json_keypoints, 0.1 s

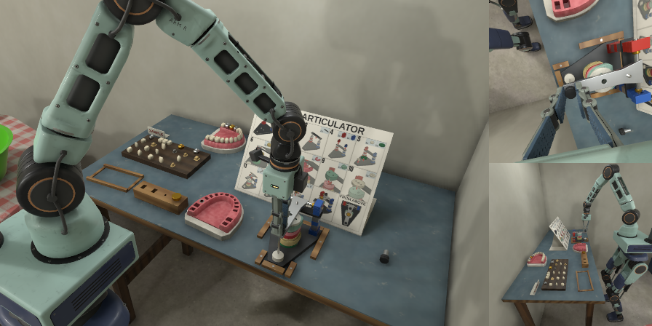R 341 -334 973, 4 0 -100, 100 1 4, 21. Base. Camera -273 -560 1586, 73 39 -56, 47 -88 1
{"arm": {"points": [336.1, -334.3, 1092.7, 320.2, -334.1, 972.0, 361.0, -333.9, 973.6]}, "base": [0.0, 0.0, 0.000]}

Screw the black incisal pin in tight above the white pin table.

{"arm": {"points": [337.1, -333.5, 1091.7, 323.9, -330.4, 971.1, 359.3, -337.7, 972.5]}}
